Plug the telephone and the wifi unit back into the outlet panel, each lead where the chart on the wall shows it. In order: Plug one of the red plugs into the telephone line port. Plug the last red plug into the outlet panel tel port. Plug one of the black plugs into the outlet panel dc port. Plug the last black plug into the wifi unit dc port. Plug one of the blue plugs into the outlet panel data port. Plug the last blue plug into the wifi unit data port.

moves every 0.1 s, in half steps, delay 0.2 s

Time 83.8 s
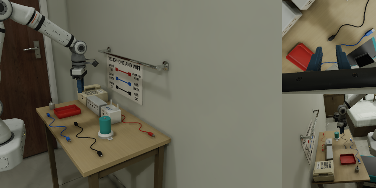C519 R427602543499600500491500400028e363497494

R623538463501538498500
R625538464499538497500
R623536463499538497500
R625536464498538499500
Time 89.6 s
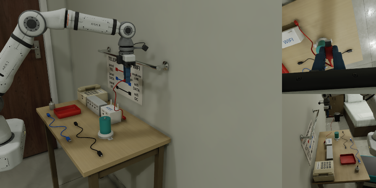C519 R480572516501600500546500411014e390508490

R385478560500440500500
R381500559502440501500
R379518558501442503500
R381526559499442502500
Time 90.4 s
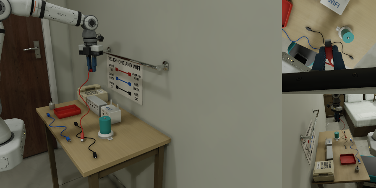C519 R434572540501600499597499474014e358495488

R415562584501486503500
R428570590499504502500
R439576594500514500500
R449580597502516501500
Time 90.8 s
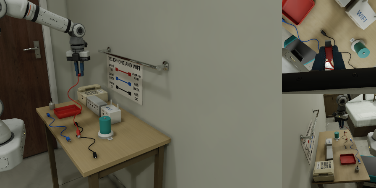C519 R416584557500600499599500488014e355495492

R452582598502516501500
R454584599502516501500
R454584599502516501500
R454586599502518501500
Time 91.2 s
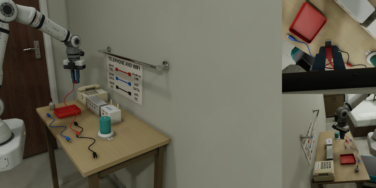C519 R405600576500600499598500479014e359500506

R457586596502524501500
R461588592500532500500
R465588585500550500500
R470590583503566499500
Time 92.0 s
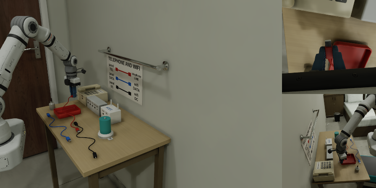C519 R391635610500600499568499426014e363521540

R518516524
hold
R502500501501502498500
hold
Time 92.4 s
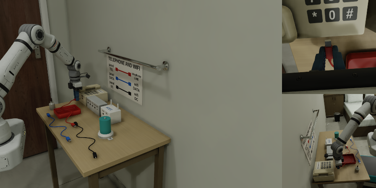C519 R393640616499600500560500420014e366527545

hold
hold
R504500499
R508500500
R511500504
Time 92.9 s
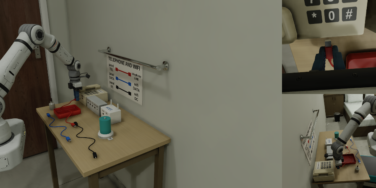C519 R393640616500600500559500419014e366527545

R510500507
R508500507
R508500507
R507500504
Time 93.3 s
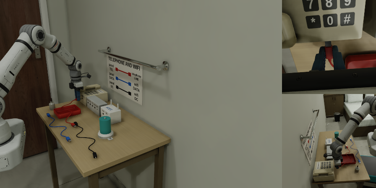C519 R395640617500600500559500419014e367528546

R507500504
hold
hold
R502498501
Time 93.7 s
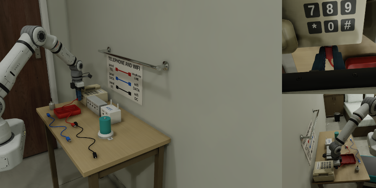C519 R397640618500600500559500419014e367529546

hold
hold
R507500504
R514500509
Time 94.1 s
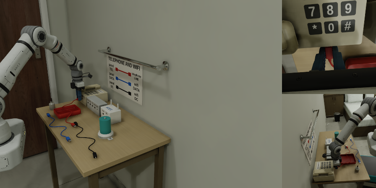C519 R397640618500600500559500419014e367529546

R515500511
R515500511
R515502511
R512502508
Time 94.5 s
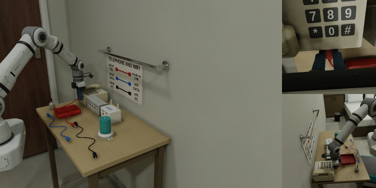C519 R398640619500600499559500419014e368530547

R510502507
hold
hold
R504502501
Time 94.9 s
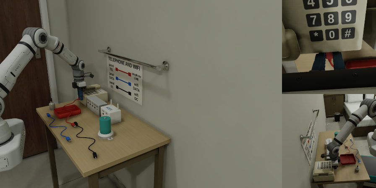C519 R399640619499600499559500419014e369531548

R499500497
hold
hold
R499500497499500502515
R499500497499500502510
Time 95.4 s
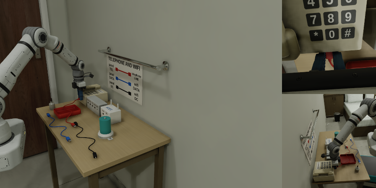C519 R399640619500600500559500419014e368530547

hold
hold
R498496499500500500504
R498470499500504500500
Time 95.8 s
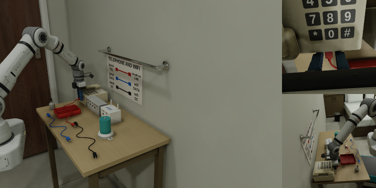C519 R399640619500600500559500419024e368530547

R499446491500512500500
R505446451501530498500
R511466405498548499500
R514484374500562500500
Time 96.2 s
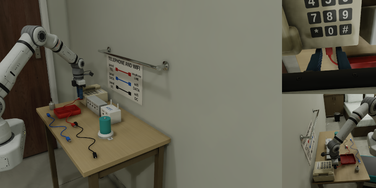C519 R398633618500600500554500416028e367524542

R515494371500570500500
R515500373500574500500
R514500376498574499500
R513498378498574499500
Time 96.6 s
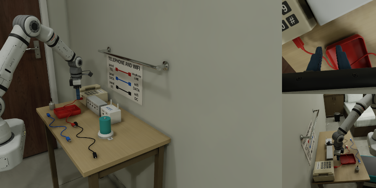C519 R402631594500600501514500401028e367512527

R513498378497574501500
R516500375499574502500
R515502371500570500500
R515502371498564499500
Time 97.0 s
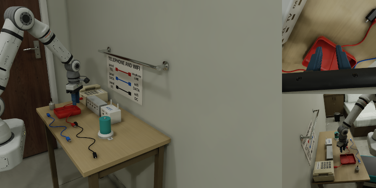C519 R405630569500600500463500407028e367505513

R514506376498556499500
R511518405498536499500
R508526435498518499500
R503522470
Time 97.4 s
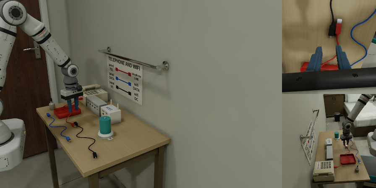C519 R408631544500600501427500431028e366500501

R502510488
hold
hold
hold
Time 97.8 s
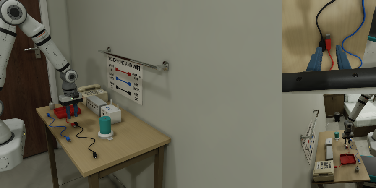C519 R409635538500600500424500434028e368501501

R507510485500502500500
R511522470500504500500
R516538457500508500500
R514546456500508500500
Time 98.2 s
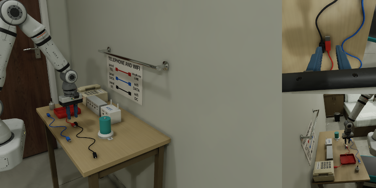C519 R410637535500600500424500435028e369501501

R510552468500506500500
R507548483
R502536494
R501522498
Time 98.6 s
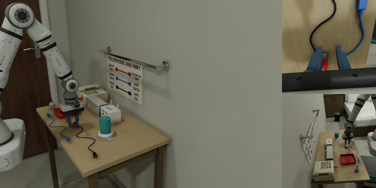C519 R412647529500600500421500439028e377505503

R498510499
hold
hold
R501502503
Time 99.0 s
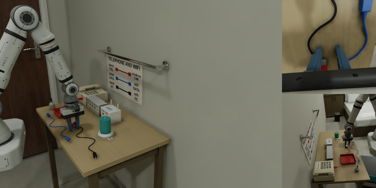C519 R412649529500600500421500439028e379506505

R506500506
R517498514
R527498521
R534500525
R533500523
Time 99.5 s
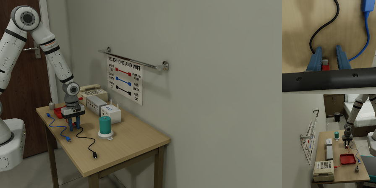C519 R414649530500600500421500439028e380507505

R521494515
R506490506
R489476503
R474464502
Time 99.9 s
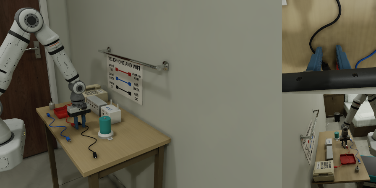C519 R419648534500600500421500439028e382508507

R458468514
R449482524
R459496525
R474502515
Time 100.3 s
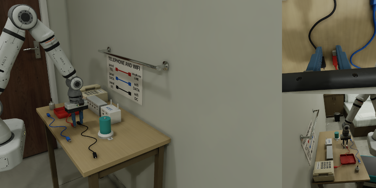C519 R413642536500600500421500439028e374504505

hold
hold
hold
R496518505500502500497
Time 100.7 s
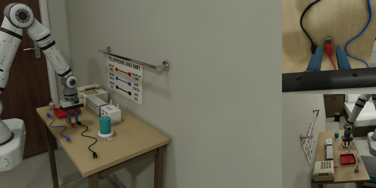C519 R409643539500600500421500438028e373504506

R493534508
R494538506500502500500
R497526503
hold
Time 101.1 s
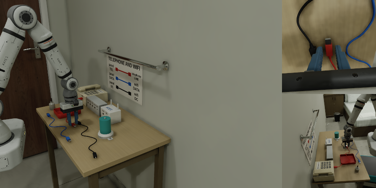C519 R408648540500600500420500439025e376507510

R500504500
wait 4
R500504500500500500475
hold
hold
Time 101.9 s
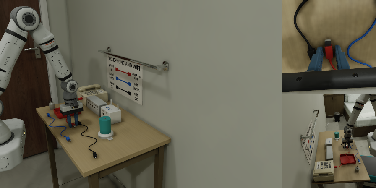C519 R408649540500600500420500440025e376507510

R500504500
hold
hold
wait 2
R499472502499480502500
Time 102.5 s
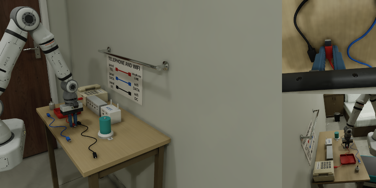C519 R408649540500600500420500440014e376507510

R501442511499458502500
R503418539500438500500
R501420570500428500500
R501438597500424500500
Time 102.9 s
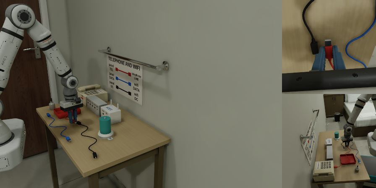C519 R408640543500600500437500422014e371503506

R499462609500424500500
R499486604500424500500
R499504596502424501500
R501518584502424501500
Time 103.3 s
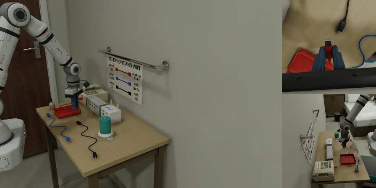C519 R408631563500600499486499401014e367504512

R502528580502422501500
R505534579500422500500
R510532576500426500500
R520526565502450501500
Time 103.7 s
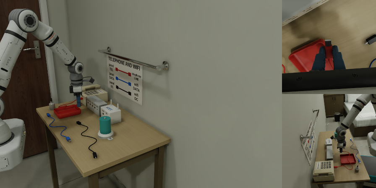C519 R408635580500600500539500408014e371511524

R527518548502476501500
R519510525
R508504509
hold
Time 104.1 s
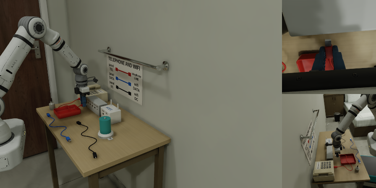C519 R412640590500600500559500419014e374518531

hold
hold
R504500499
R510500501
R511502504
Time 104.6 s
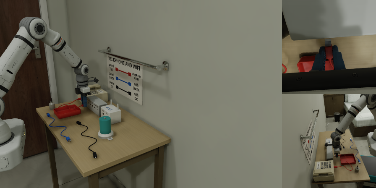C519 R412640590500600500559500419014e374518531

R511500505
R509500505
R509498505
R509500505
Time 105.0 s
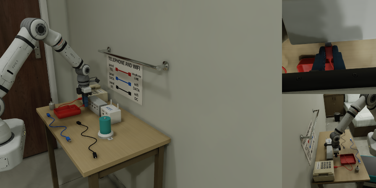C519 R414640591500600500559500419014e376519532

R507500504
R505500504
hold
hold
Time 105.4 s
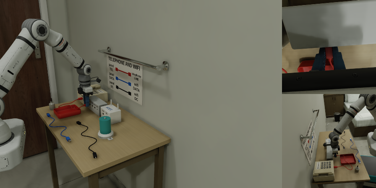C519 R415640592499600500559500419014e376520533

hold
R507500504
R512500508
R516500509
R516500509
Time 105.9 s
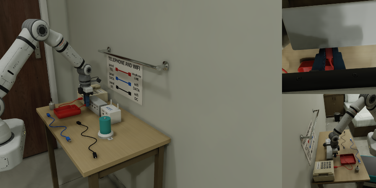C519 R416640592499600500559500419014e377521533

R516500509
R514500509
hold
hold
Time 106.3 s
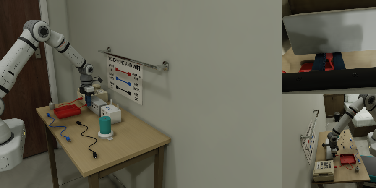C519 R417640593499600499559500419014e378522534

R504500501
R499500497
hold
hold
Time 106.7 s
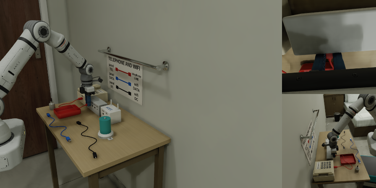C519 R417640593499600500559500419014e377521533

R499500497500500500515
R499500497500500500510
hold
hold
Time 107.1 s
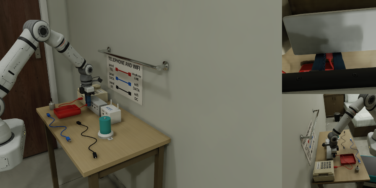C519 R417640593500600501559501419015e377521533

R498494499498498499504
R498470499498490499500
R497446495500476500500
R496448472502456501500
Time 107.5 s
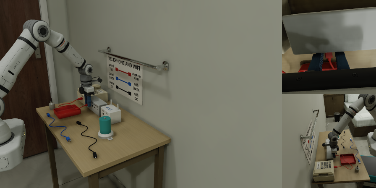C519 R417639593500600500560500420027e377520532

R494468446500436500500
R494488433499426502500
R493494435499424502500
R494496437500426500500
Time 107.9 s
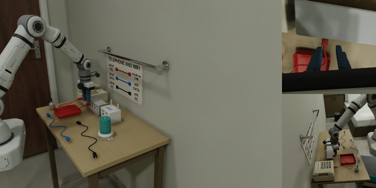C519 R416631586500600500583500444028e374513525

R494498439500426500500
R496498440500424500500
R496500440498424499500
R494500437498424499500
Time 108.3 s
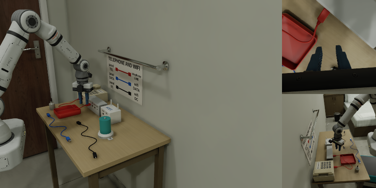C519 R415630573499600500600501493028e372509517

R493500435500426500500
R492502431500426500500
R492506424500428500500
R492514431500448500500
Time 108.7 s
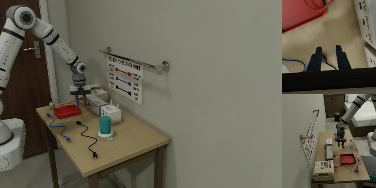C519 R415630561500600500590500544028e370505510

R495522442500470500500
R496516467
R498506487
hold
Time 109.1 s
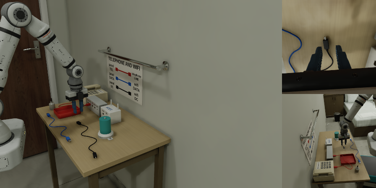C519 R413634548500600500571500570028e370503506

hold
R503526499
R504552495
R504568495
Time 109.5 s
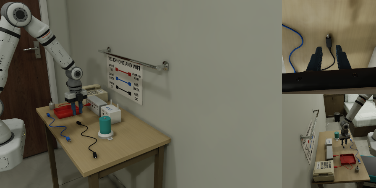C519 R413634547500600500571500570028e371503506

R501564498
R500548500
R500530500
R500512500500500500500
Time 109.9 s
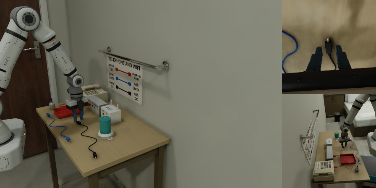C519 R414647546500600500572500570028e378509513

hold
hold
R498502499500500500472
hold
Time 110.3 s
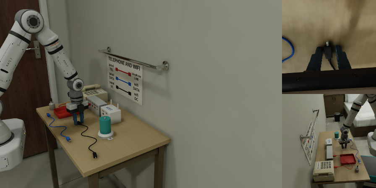C519 R414649547500600500572500570028e379510514

hold
hold
hold
hold
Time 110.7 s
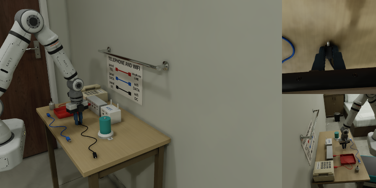C519 R414649546500600500572500570014e379510514

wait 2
R502478501500512500500
R501452503500528500500
R503436505500548500500
R505442512499564502500
R510456520499574502500
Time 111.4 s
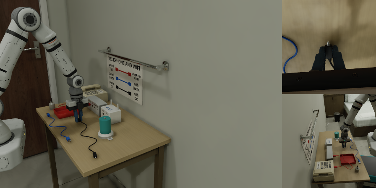C519 R414641547500600500583500556014e375506510

R513466527498576499500
R515476532498576499500
R518484537500576500500
R520492538500576500500
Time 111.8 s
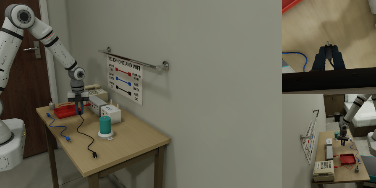C519 R416634552500600499600500508014e372505509

R519496540500576500500
R518502541500576500500
R520508542500576500500
R522522538500576500500
